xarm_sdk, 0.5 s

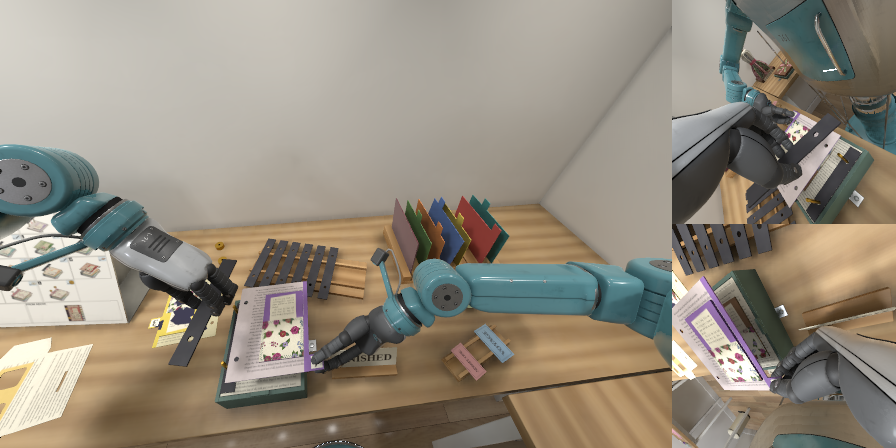R 287 0 126, -33 94 -3, 8 -1 -100, 0, tips 16 41 124, 21 53 125, 5 53 125. L 352 159 223, -1 -2 -100, 29 96 -2, 20, tips 15 -30 125, 21 -66 125, 4 -65 125. Base. Head -7 44. Camera 156 -10 550, 72 -9 -69, -13 -99 0
right.set_servo_cartesian([286.5, -0.3, 126.5, -91.9, -4.2, 19.6])
right.set_gripper_position(0)
right.move_thumb(15.7, 41.2, 124.0)
right.move_index(21.3, 53.2, 124.9)
right.move_middle(4.7, 52.8, 125.1)
left.set_servo_cartesian([351.7, 159.1, 222.7, -178.6, -0.1, 162.8])
left.set_gripper_position(180)
left.move_thumb(15.1, -29.7, 124.5)
left.move_index(21.0, -65.7, 125.5)
left.move_middle(3.8, -64.5, 125.2)
base.move(0.0, 0.0, 0.0)
head.move(-7.2, 43.7)

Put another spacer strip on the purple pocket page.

right.set_servo_cartesian([286.6, 24.5, 124.3, -91.9, -4.2, 19.5])
right.move_thumb(16.7, 53.1, 119.3)
right.move_index(20.4, 44.1, 121.1)
right.move_middle(4.7, 50.2, 124.0)
left.set_servo_cartesian([351.6, 159.0, 222.9, -178.6, 0.0, 162.8])
left.set_gripper_position(49)
left.move_thumb(15.6, -35.6, 123.3)
left.move_index(20.8, -63.0, 124.3)
left.move_middle(3.9, -61.7, 124.2)
base.move(0.3, 0.0, 0.0)
